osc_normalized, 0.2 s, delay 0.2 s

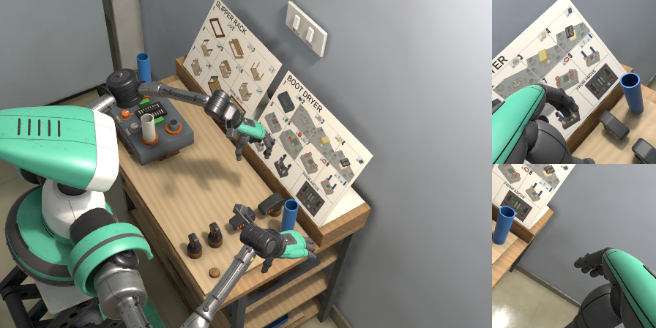R 431 -412 1105, 0 0 -100, 100 0 0, 96, tips 15 -12 123, 21 106 124, 4 106 125, -13 107 122, -28 104 102. L 580 -50 1043, -5 -12 -99, -94 34 1, 67, tips 15 -6 125, 23 -88 126, 7 -88 126, -10 -40 66, -21 -39 60. Base. Camera -104 -943 2378, 38 51 -77, 84 -54 5

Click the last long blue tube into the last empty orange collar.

[0.000, 0.000, 0.000, 0.000, 0.000, 0.000, -1.00, 0.000, 0.000, 0.000, 0.000, 0.000, 0.000, 0.000, 0.000, 0.000, 0.000, 0.000, 0.000, 0.000, 0.000, 0.000, 0.081, -0.282, -0.076, -0.013, 0.007, 0.005, -0.41, 0.000, 0.000, 0.000, 0.000, 0.000, 0.000, 0.000, 0.000, 0.000, 0.000, 0.000, 0.000, 0.000, 0.000, 0.000, 0.000, 0.000, 0.000]
